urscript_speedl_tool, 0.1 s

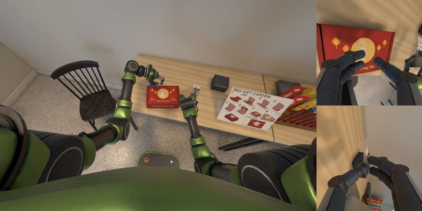R 279 758 494, 49 22 84, 2 -97 25, 0, tips 0 -8 146, 12 6 147, -12 6 146. L 6 709 522, 42 90 9, 91 -42 0, 16, tips 0 17 146, 12 -16 146, -12 -16 147. Base. Camera 1694, 0 90 44, 100 0 0

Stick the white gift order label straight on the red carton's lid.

speedl(in_tool([0.188, 0.025, -0.116, 0.09, 0.12, -0.15]), a=5) # right
rq_move(255) # right
set_thumb([0.000, 0.000, 0.000]) # right
set_index([0.000, 0.000, 0.000]) # right
set_middle([0.000, 0.000, 0.000]) # right
speedl(in_tool([0.000, 0.000, 0.000, 0.00, 0.00, 0.00]), a=5) # left
rq_move(222) # left
set_thumb([0.000, 0.000, 0.000]) # left
set_index([0.000, 0.000, 0.000]) # left
set_middle([0.000, 0.000, 0.000]) # left
set_base([0.000, 0.000, 0.00])
